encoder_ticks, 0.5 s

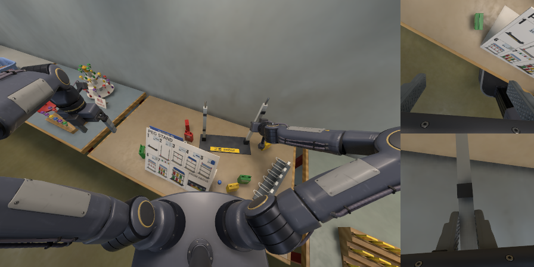R joints 55 37 46 120 -143 33 -76, 540 -324 233, 77 -8 -64, 10 100 -1, 19. L joints 18 3 -2 93 -19 77 -17, 371 411 402, 0 0 -100, 0 -100 0, 110. Torso joints 568. Base. Head 0 54. Camera 45 0 831, 58 0 -81, 0 -100 0
2673,2467,2575,3414,421,2419,1181,19,2254,2084,2025,3107,1831,2928,1855,110,568,0,0,2048,2049,2667

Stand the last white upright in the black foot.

2687,2554,2564,3408,332,2467,1205,0,2254,2084,2025,3107,1831,2928,1855,110,568,0,0,2048,2050,2667
